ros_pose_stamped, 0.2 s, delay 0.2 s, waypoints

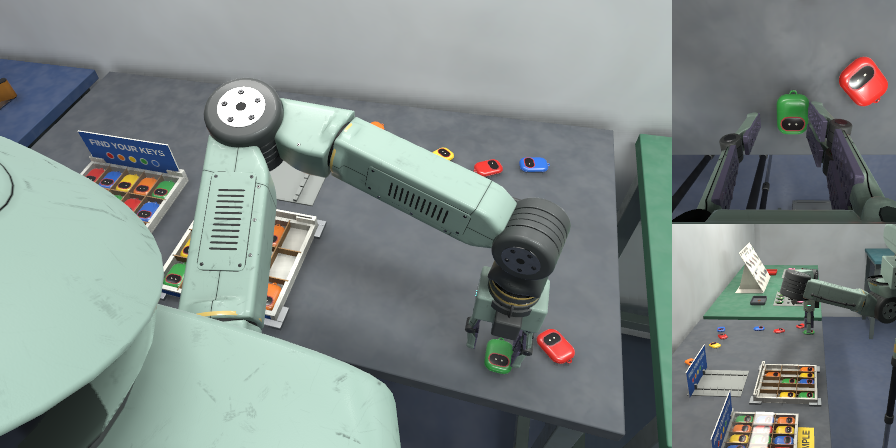R 507 -260 40, 0 1 -100, -2 -100 -1, 52. Base. Camera 117 -201 736, 60 26 -75, 30 -95 -9
pose: {position: {x: 0.5068, y: -0.2595, z: 0.0404}, orientation: {x: -1.000, y: 0.010, z: 0.000, w: 0.005}}
gripper: {position: 0.0522}
base: {forward: 0.0000, left: 0.0000, turn_left: 0.000}

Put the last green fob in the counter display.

pose: {position: {x: 0.5063, y: -0.2690, z: 0.0353}, orientation: {x: -1.000, y: 0.007, z: 0.000, w: -0.001}}
base: {forward: -0.0001, left: 0.0000, turn_left: 0.000}
